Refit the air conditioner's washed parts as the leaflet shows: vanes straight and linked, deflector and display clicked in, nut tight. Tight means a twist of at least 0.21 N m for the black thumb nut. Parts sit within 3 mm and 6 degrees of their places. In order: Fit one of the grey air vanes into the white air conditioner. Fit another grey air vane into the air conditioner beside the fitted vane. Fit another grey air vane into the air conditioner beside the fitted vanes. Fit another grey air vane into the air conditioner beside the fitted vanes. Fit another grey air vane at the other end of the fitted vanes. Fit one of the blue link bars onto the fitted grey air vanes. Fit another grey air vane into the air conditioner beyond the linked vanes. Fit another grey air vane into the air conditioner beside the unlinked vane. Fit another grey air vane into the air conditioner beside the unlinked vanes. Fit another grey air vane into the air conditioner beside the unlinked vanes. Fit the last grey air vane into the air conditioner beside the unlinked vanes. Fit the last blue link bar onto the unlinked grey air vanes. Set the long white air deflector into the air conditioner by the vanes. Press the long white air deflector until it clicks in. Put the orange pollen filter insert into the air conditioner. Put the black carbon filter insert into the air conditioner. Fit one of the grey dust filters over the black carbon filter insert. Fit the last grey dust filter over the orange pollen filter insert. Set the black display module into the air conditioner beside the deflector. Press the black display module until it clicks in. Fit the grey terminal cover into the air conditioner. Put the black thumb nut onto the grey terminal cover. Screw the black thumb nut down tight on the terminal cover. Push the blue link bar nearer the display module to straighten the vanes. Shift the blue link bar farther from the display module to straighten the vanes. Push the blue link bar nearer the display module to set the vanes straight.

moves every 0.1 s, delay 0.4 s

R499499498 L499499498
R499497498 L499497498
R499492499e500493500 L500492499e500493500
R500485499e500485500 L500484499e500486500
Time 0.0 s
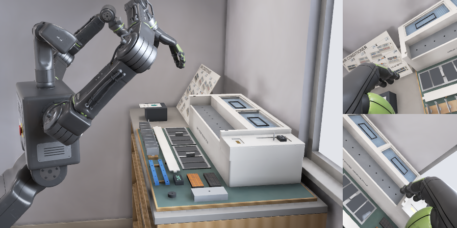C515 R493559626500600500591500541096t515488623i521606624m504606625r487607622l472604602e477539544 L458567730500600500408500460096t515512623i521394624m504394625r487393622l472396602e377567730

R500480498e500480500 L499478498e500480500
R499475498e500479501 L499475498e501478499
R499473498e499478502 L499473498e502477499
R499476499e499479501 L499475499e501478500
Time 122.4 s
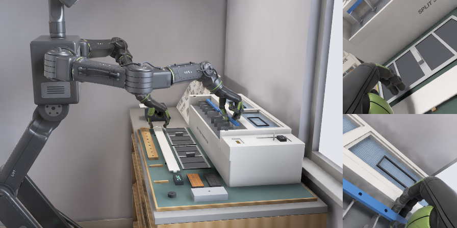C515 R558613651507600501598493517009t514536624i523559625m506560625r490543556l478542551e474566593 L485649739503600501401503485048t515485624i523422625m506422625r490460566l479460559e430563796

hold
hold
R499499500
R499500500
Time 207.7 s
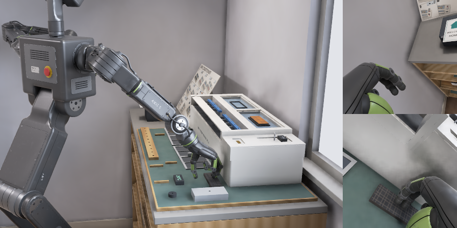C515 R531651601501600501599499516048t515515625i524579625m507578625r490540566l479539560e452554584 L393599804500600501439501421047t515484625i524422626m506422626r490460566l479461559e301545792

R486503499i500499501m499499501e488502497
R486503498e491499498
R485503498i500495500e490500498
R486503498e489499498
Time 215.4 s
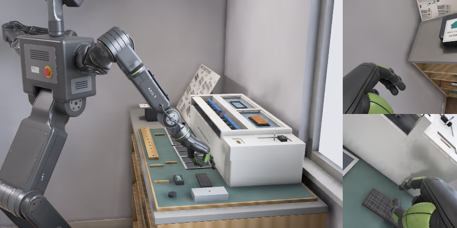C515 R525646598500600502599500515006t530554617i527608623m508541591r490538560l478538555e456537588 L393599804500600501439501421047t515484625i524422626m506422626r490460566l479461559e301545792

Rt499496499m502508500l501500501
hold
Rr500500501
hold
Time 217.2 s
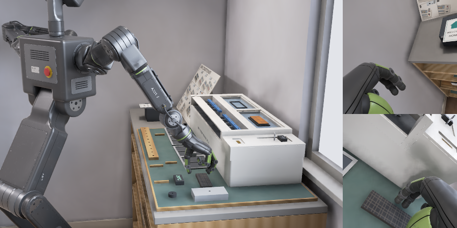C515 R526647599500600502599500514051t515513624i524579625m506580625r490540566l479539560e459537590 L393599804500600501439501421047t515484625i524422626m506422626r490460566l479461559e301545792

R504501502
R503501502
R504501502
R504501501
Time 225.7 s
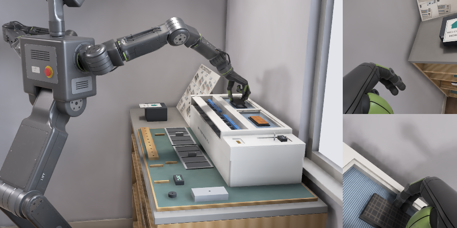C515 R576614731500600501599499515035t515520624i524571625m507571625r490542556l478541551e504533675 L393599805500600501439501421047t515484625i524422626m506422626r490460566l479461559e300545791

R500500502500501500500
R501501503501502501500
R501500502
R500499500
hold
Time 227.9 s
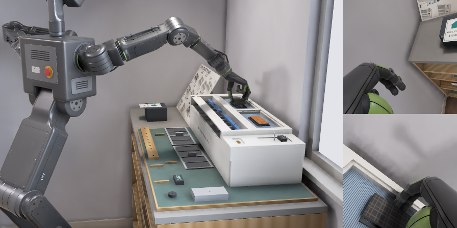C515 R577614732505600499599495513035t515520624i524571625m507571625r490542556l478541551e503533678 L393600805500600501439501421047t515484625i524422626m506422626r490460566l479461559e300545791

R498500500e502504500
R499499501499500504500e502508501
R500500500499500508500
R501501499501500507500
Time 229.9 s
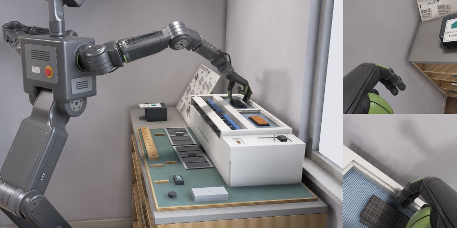C515 R577614732500600502599500513049t515515625i524578625m507579626r490541562l478540557e505537673 L393599804500600501439501421047t515484625i524422626m506422626r490460566l479461559e301545791

R497498500499501499500t500512500i500488500m500487500
R497497500499501498500t500513500i500487500m500487500l501500501
R497497500t500502499i499498499m500498499
Rt500507498i499496499m500496498r500501499l500500499
Rt500502500i500498500m500498500l500500499
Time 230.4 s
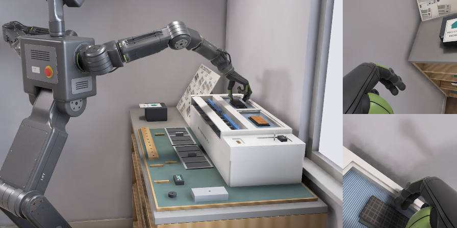C515 R577613732500600502599500513044t515517625i524577626m506576626r490541565l478539559e505537673 L393599804500600501439501421047t515484625i524422626m506422626r490460566l479461559e300545791

Rt500507499i500495500m500495500
Rt500509498i499495499m500495499r500500497l501500498
Rt500501500i500499500m500499500r500500501l500500501
Rt500501500i500499500m500499500r500500501l500500501
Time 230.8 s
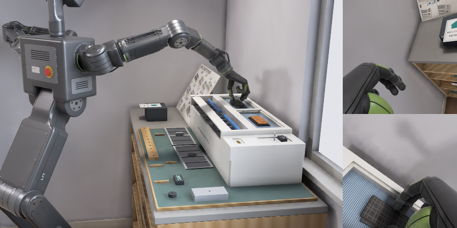C515 R577613732501600501599499512022t515529624i523566625m506565624r490540566l479539559e505536674 L393599804500600501439501421047t515484625i524422626m506422626r490460566l479461559e300545791

R499499499t500495502i501503501m500502501r500500502
R499501499t500497501i500500501
R499504499
Ri500499500
hold
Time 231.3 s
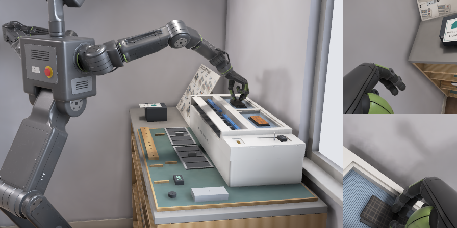C515 R577613732501600501599499512012t515535623i523562625m506561625r490540565l479539559e505536674 L393599804500600501439501421047t515484625i524422626m506422626r490460566l479461559e300545791

R500502499499499500500
R501502499499497500500
R501502498500496500500
R501503498500496500500
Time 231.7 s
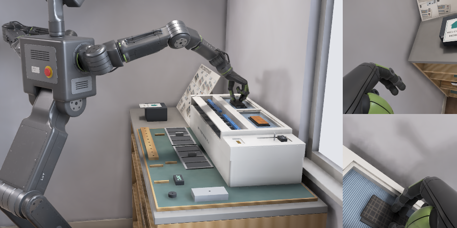C515 R577614732501600501599499512016t515532624i523562626m506563625r490540566l479539559e505536674 L393599804500600501439501421047t515484625i524422626m506422626r490460566l479461559e301545791

R501503498500496500500t499499500
R501503498500497500500t499500500
R499505498500502500500
R498505498500506500500
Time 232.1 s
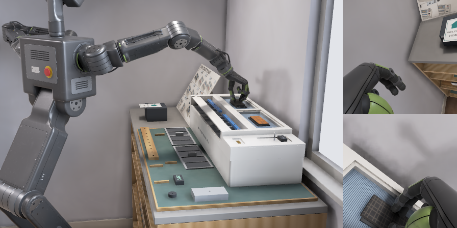C515 R577614732501600501599499515016t516531624i524562626m506563625r490540566l479539559e505537673 L393599805500600501439501421047t515484625i524422626m506422626r490460566l479461559e301545792

R498503498
R499499499t499499501
R499496499t499498501
R499493499
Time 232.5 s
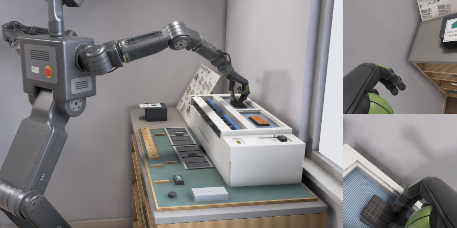C515 R577614732501600502598499518016t515531624i524562626m506563625r490540566l479539559e506537673 L393599804500600501439501421047t515484625i524422626m506422626r490460566l479461559e301545792

R499493498t500499500
Rt501500500
hold
hold
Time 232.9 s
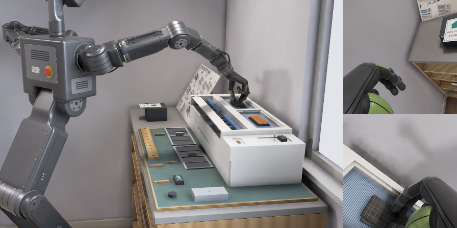C515 R577613732501600501599499514016t514531625i524562626m506563625r490540566l479539559e505537673 L393600805500600501439501421047t515484625i524422626m506422626r490460566l479461559e301545792

R499501500500502500500
R499503500500503500500
R499505499
R499505499
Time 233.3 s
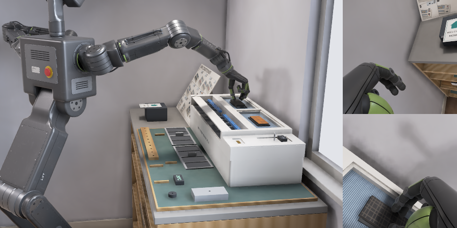C515 R577612732501600501599499514017t515530625i524562626m506563625r490540566l479539559e505536673 L393599804500600501439501421047t515484625i524422626m506422626r490460566l479461559e300545791

hold
hold
R500503499500498500500
R500503499500496500500
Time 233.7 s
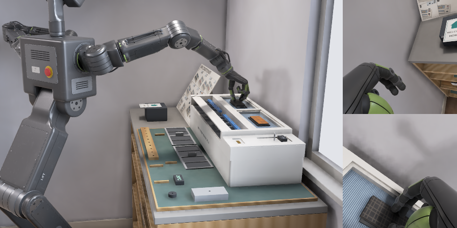C515 R577613732501600501599499511017t515531625i524562626m506563625r490540566l479539559e505536674 L393599805500600501439501421047t515484625i524422626m506422626r490460566l479461559e301545791

R500503498500495500500
R500503498499495500500
R501503498499495500500
R501503498500496499500t500500499
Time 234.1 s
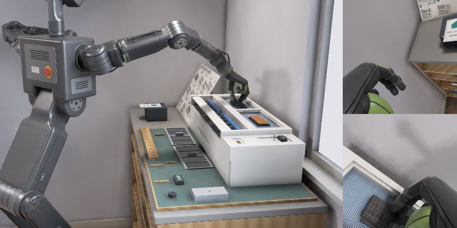C515 R577613732501600501599499513016t515531625i524562626m506563625r490540566l479539559e505537674 L393599804500600501439501421047t515484625i524422626m506422626r490460566l479461559e301545792

R500505498500502499500
R498506498500508500500
R498503498500507500500t499500500
R499499498t500499501
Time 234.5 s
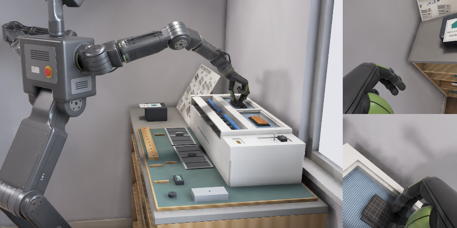C515 R577613732501600501598499520016t515531625i524562626m506563625r490540566l479539559e506537672 L393599805500600501439501421047t515484625i524422626m506422626r490460566l479461559e301545792

R500496498t501503500i500497499m500497499r500500499
R500493499t501508498i499495498m500495498r500500497l501500497
R499493499t500499500i500501500m500501500r500499500l500500501
Rr500500501l500500501
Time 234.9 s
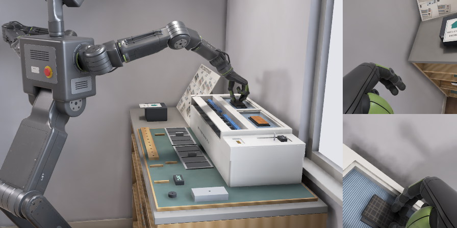C515 R577614732501600502599498513016t515532623i524562625m506563625r490540566l479539559e505537674 L393599805500600501439501421047t515484625i524422626m506422626r490460566l479461559e301545792

Rm500503501
Rt500498501
hold
R499501499
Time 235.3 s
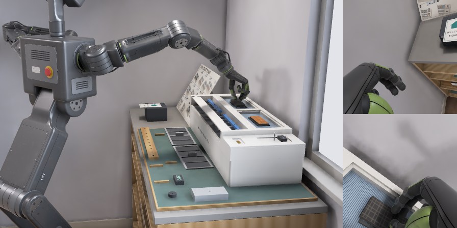C515 R577612732501600501599498513008t516536623i523559624m506560624r490540564l479539558e505536673 L393599804500600501439501421047t515484625i524422626m506422626r490460566l479461559e301545791

R499503499500501500500
R499505499
R499504499
R499503499
hold
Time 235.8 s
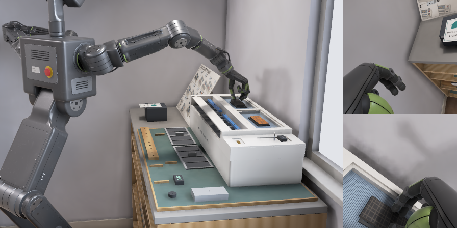C515 R577612732501600501599498513017t515531624i524562625m506563625r490540566l478539559e505536673 L393599804500600501439501421047t515484625i524422626m506422626r490460566l479461559e300545791

R499503499500498500500
R499503499500496500500
R498503498500495500500
R498503498499495500500
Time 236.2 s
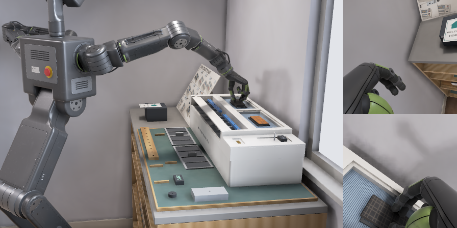C515 R577614732502600501599498512016t515532624i524562625m506563625r490540566l478539559e505537674 L393599804500600501439501421047t515484625i524422626m506422626r490460566l479461559e301545791

R499503498499495500500t501497500
R499503498500496500500t500496501
R500505498500502500500t500496501
R500505498500508500500
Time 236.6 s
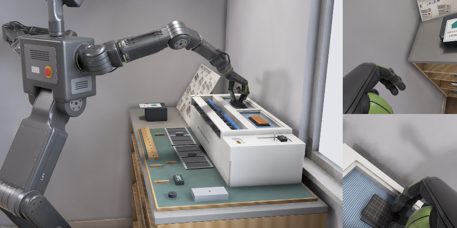C515 R577614732501600502599498517015t515533624i524562625m506563625r490540566l478539559e505537673 L393599805500600501439501421047t515484625i524422626m506422626r490460566l479461559e301545792

R500503498500507500500t500496501
R500500498
R500496499
R499494499t500496501
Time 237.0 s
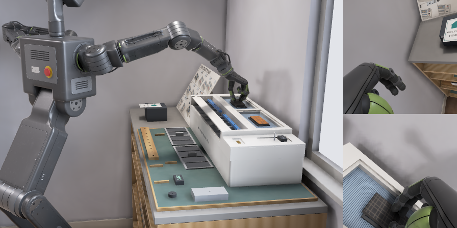C515 R577614732501600501598498520015t515533624i524562625m506563625r490540566l478539559e506537672 L393599804500600501439501421047t515484625i524422626m506422626r490460566l479461559e301545792

R499494499t500499500
Rt500502500
hold
R499498499
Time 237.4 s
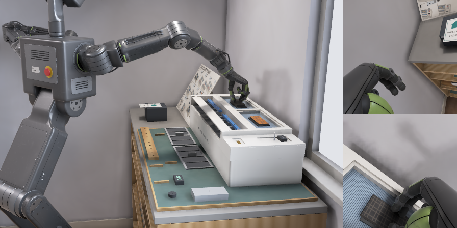C515 R577613732501600501599499514018t515530624i524562625m506563625r490540566l478539559e505537673 L393600805500600501439501421047t515484625i524422626m506422626r490460566l479461559e301545792

hold
R499500499500501500500
R498502499500502500500
R498504499
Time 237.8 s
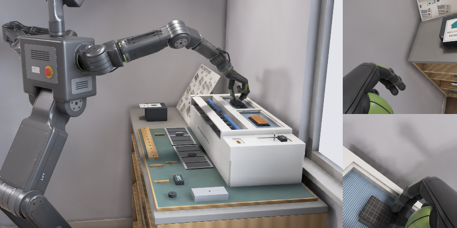C515 R577612732501600501599499514017t515530625i524562625m506563625r490540566l478539559e505536673 L393599804500600501439501421047t515484625i524422626m506422626r490460566l479461559e300545791

R499505500
hold
hold
R500502498500498500500
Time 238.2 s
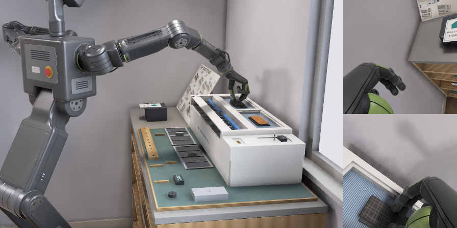C515 R577613732501600501599499512017t515531625i524562625m506563625r490540566l478539559e505536673 L393599804500600501439501421047t515484625i524422626m506422626r490460566l479461559e300545791

R501502498500496500500
R502503498500495500500
R502503498500495499500
R501503497500495500500
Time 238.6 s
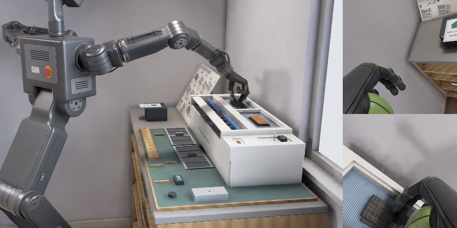C515 R577613732501600501599499512016t515531625i524562625m506563625r490540566l478539559e505537674 L393599804500600501439501421047t515484625i524422626m506422626r490460566l479461559e301545791

R501503497
R499503498500503500500
R497504500500508499500t499501499
R497501500500507499500
